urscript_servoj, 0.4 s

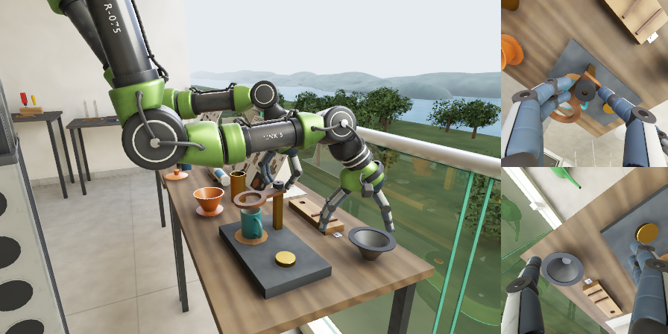R joints 20 4 92 -16 -59 -154, 518 -411 139, 0 1 -100, -74 68 1, 126, tips 0 -75 146, 12 74 146, -12 74 146. L joints -41 24 72 16 -66 151, 496 -173 176, -5 11 -99, 38 -92 -12, 40, tips 0 29 145, 12 -28 146, -12 -28 146. Torso joints 817. Base. Camera -18 -744 471, 56 77 -31, 80 -59 -1
servoj([0.3562, 0.0739, 1.5971, -0.2806, -1.0312, -2.6869]) # right
rq_move(0) # right
set_thumb([0.000, -0.075, 0.146]) # right
set_index([0.012, 0.074, 0.146]) # right
set_middle([-0.012, 0.074, 0.146]) # right
servoj([-0.7225, 0.4164, 1.2545, 0.2722, -1.1528, 2.6405]) # left
rq_move(175) # left
set_thumb([0.000, 0.029, 0.145]) # left
set_index([0.012, -0.028, 0.146]) # left
set_middle([-0.012, -0.028, 0.146]) # left
set_torso([0.817])
set_base([0.000, 0.000, 0.0000])

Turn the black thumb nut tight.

set_middle([-0.012, 0.073, 0.146]) # right
servoj([-0.7482, 0.3981, 1.2806, 0.0960, -1.0885, 2.9701]) # left
set_base([0.000, 0.000, -0.0002])
